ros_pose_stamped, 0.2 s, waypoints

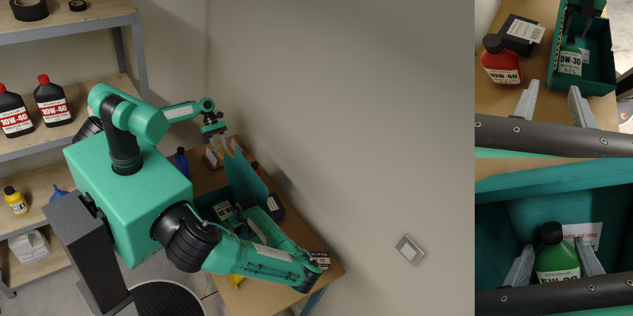R 461 -69 78, 6 20 -98, -98 19 -2, 54. L 604 222 252, -18 -75 -64, -97 23 1, 40. Base. Camera -199 -615 1406, 51 46 -72, 73 -68 8
right_pose: {position: {x: 0.4614, y: -0.0687, z: 0.0779}, orientation: {x: -0.633, y: 0.767, z: 0.057, w: 0.087}}
right_gripper: {position: 0.0544}
left_pose: {position: {x: 0.6036, y: 0.2218, z: 0.2516}, orientation: {x: 0.562, y: -0.709, z: 0.260, w: 0.336}}
left_gripper: {position: 0.0404}
base: {forward: 0.0000, left: 0.0000, turn_left: 0.000}

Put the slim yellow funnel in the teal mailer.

right_pose: {position: {x: 0.4509, y: -0.0750, z: 0.0983}, orientation: {x: -0.694, y: 0.716, z: 0.034, w: 0.073}}
right_gripper: {position: 0.0584}
left_pose: {position: {x: 0.6034, y: 0.2217, z: 0.2517}, orientation: {x: 0.563, y: -0.709, z: 0.260, w: 0.336}}
base: {forward: -0.0001, left: 0.0000, turn_left: 0.000}
